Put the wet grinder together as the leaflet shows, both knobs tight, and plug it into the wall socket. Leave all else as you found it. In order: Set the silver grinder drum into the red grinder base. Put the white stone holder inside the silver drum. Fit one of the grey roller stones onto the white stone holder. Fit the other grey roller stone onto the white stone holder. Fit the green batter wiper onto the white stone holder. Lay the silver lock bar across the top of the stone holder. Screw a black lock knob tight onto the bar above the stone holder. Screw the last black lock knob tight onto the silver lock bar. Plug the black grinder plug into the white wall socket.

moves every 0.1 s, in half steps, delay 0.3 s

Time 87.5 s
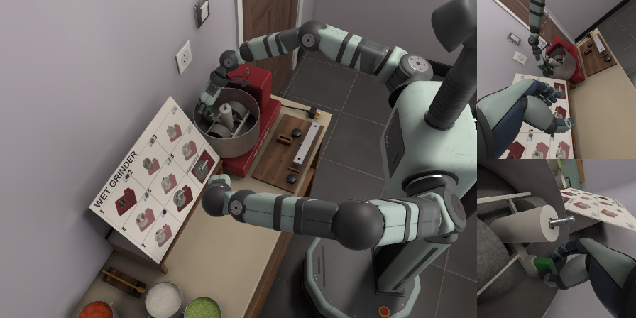C556 R459774488464591520454502411033t513516605i520562606m506562605r492535551e549699489 L482736374500600500508500400045t512489604i518432606m503432605r490431602e548667323

R561446499491532493500e549414516
R583468499490542489500e559418521
R596482499487550488500
R600488500486552486500
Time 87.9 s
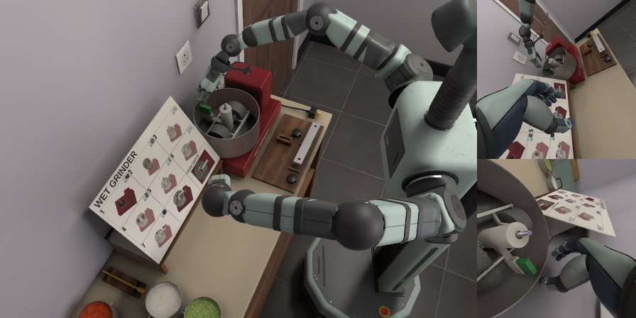C556 R463757488467592520449500414046t513510605i520568606m506569606r492534555e554684490 L482736374500600500508500400045t512489604i518432606m503432605r490431602e548667323

R597496498484552487500
R592504496483552489500
R588514495482554492500
R585520494483554494500
